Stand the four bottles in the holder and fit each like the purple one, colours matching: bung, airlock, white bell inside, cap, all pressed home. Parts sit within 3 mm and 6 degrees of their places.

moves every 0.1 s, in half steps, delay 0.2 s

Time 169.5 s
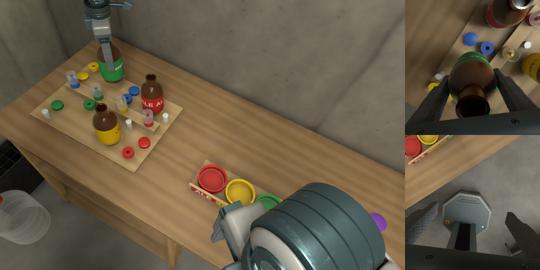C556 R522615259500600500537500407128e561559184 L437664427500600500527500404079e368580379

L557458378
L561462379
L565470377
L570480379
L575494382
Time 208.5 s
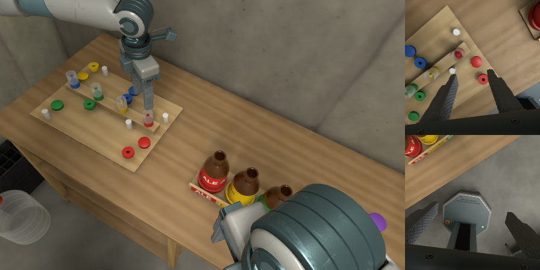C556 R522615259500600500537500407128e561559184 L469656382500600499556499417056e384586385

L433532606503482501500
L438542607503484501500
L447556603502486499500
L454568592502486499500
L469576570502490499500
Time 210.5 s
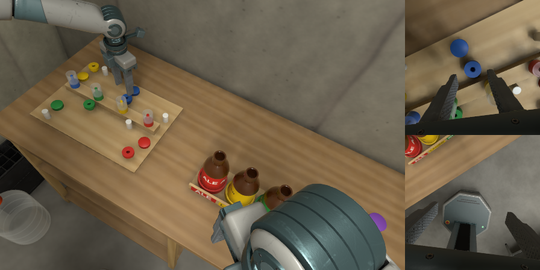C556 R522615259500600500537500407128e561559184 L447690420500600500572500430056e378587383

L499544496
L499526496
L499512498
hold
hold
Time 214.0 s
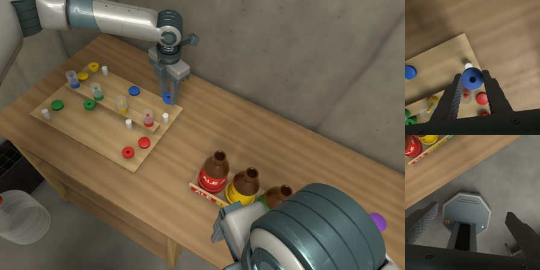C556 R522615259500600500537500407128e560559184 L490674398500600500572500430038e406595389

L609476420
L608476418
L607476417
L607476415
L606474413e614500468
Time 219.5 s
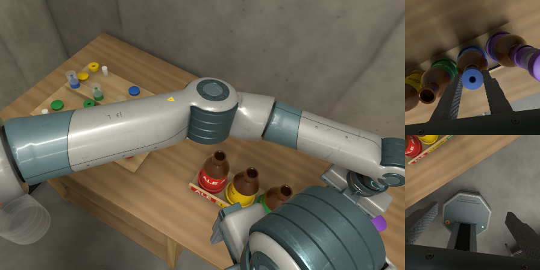C556 R522615259500600500537500407128e560559185 L593665306501600500571500430038e510597328

L496546500
L500502500500500500500
R503500501 L498496501
L497494499498500501500
hold
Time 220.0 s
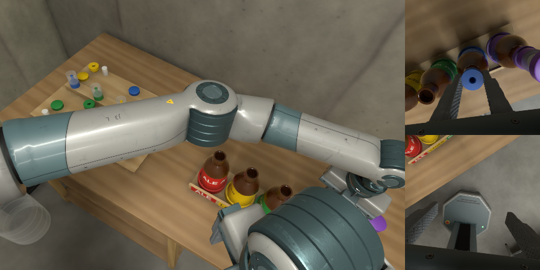C556 R522615259500600500537500407128e560559185 L593666306501600501572500431038e510598327

hold
hold
L495492498498502501500
L495488498
hold
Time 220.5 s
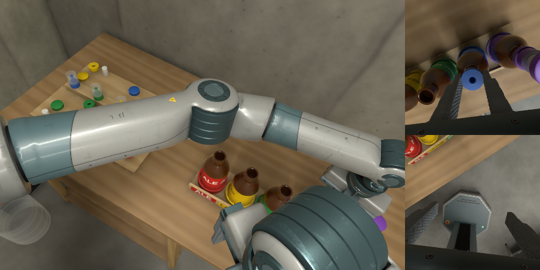C556 R522615259500600500537500407128e560559185 L593666306501600501572500431038e510598328

hold
hold
hold
hold
hold
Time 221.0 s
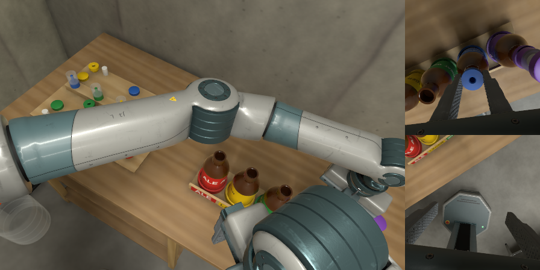C556 R523615259500600500537500407128e560559185 L593665306500600500571500430038e509598328

L497496499
L497498499500500500518
hold
L496498500
hold
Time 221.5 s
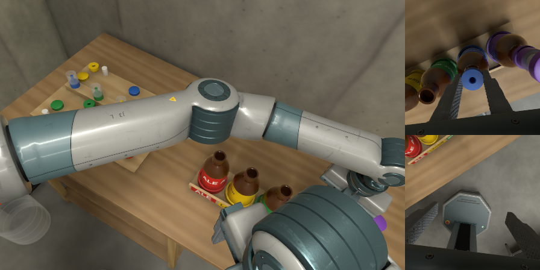C556 R523615259500600500537500407128e560558185 L593665306500600500571500430050e510598328

hold
hold
hold
hold
L496472500
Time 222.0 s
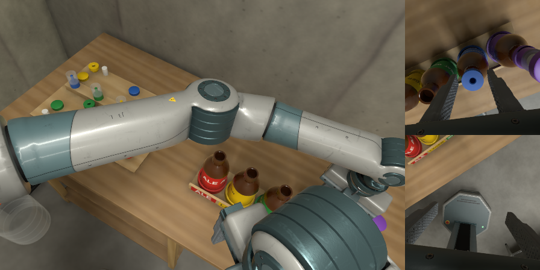C556 R523615259500600500537500407128e560559185 L593665306500600500571500430056e510598328

L491446504
L470420516500498500500
L441418531
L412438550500496500500e445478598
L389470563500496500500e427496613
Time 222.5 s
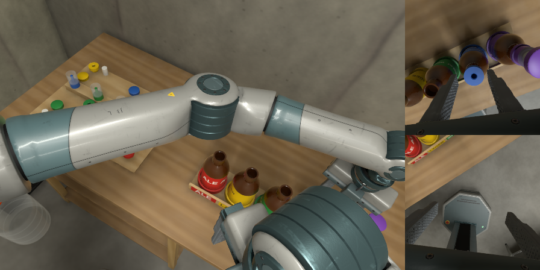C556 R523615259500600500537500407128e560559185 L591658307500600500572500430056e509595330

L377492570501494502500e412506617
L375502571499494503500
L375504571499494503500
L374506569
L374506569499496503500
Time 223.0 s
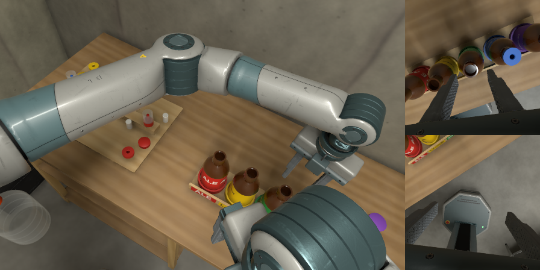C556 R522615259500600500537500407128e560559185 L570651319501600501574500433056e492593354

L375504571499494503500
L375504571
L375506571501494502500e382500568
L376506568
L376508568501494502500
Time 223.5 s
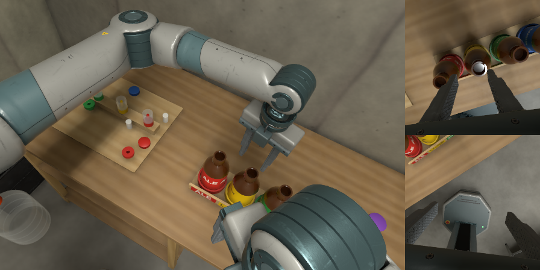C556 R522615259500600500537500407128e560559184 L544652335501600500576500436056e468596374

L378508568
L378510568499494503500
L378512568
L378514568498494501500
L378516568500494500500
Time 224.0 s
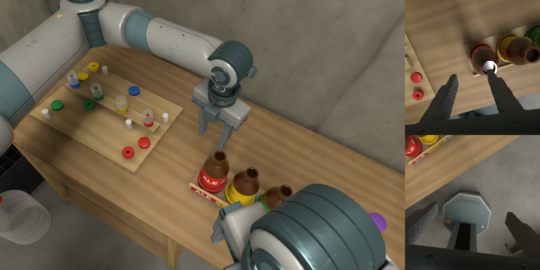C556 R522615259500600500537500407128e560559184 L517654350501600500579500438056e440595385

L380518567500494500500
L380520567501496502500
L380522567501496502500
L380522567501494502500
L381522569
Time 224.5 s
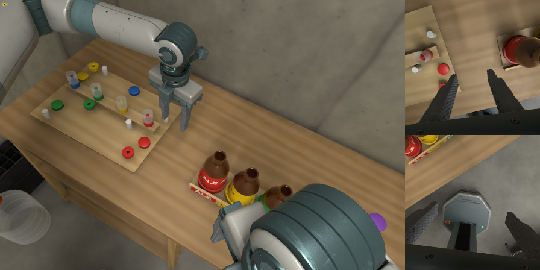C556 R522615259500600500537500407128e560559184 L492658365501600500581499441056e409593389

L381522569500494500500
L380522567
L380522567500494500500
L380522567
L381522569501494502500
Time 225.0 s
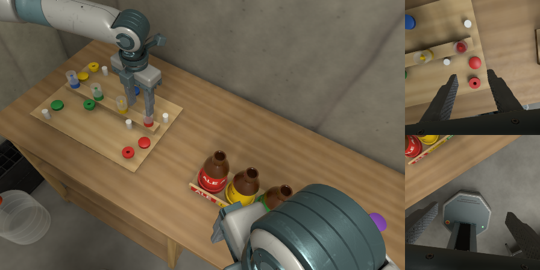C556 R522615259500600500537500407128e560559184 L466664380500600500583500444056e381587384

L381522569501494502500e416468459
L380522567e427472459
L380524567502494499500e433474459
L382530566e443480464
L385534565502494499500
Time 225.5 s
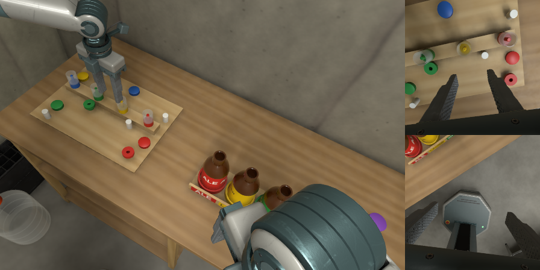C556 R522615259500600500537500407128e560559184 L440669395500600499585500448056e361579375

L402540556
L420546543501496502500
L448544526
L473540512
L491524504
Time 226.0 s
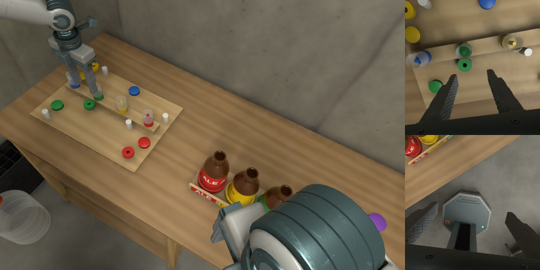C556 R522615259500600500537500407128e561559184 L418677408501600500587499451056e351575368

L497510499
hold
hold
hold
L499498498
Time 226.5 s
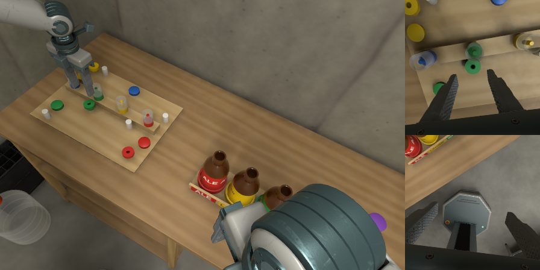C556 R522615259500600500537500407128e561559184 L414683410500600500587500451056e351575369

hold
hold
L501498497
hold
hold
